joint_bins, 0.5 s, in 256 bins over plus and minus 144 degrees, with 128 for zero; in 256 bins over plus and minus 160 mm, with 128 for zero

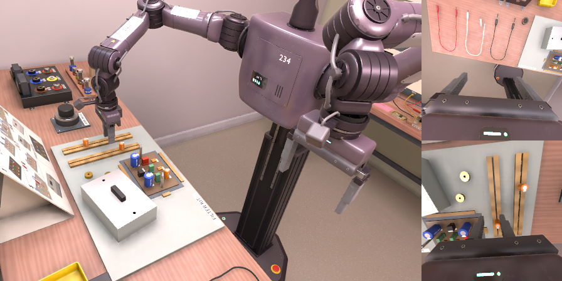R joints 94 61 -112 93 -72 1 128, 479 -353 105, 0 0 -100, -11 -99 0, 35. L joints -11 141 24 102 -81 49 123, 432 341 429, 0 0 -100, 0 -100 0, 110. Torso joints 791. Base. Camera 870 486 789, -59 -55 -59, -74 65 14

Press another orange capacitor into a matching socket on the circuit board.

128 124 124 109 131 135 114 80 128 128 128 128 128 128 128 255 126 128 128 128
